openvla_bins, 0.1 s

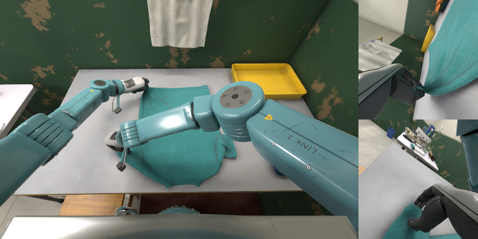R -224 121 615, 0 56 83, -90 -37 25, 35, tips 15 21 124, 21 71 125, 4 72 125. L -172 -151 769, 15 -2 99, -85 51 14, 0, tips 15 -43 122, 20 -56 126, 4 -53 123. Base. Head 0 56. Camera 595, 0 -56 -83

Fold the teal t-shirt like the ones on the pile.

129 129 128 128 128 128 33 129 136 126 127 123 127 128 125 128 128 128 128 128 128 128 0 128 128 128 128 128 128 128 128 128 128 128 128 128 128
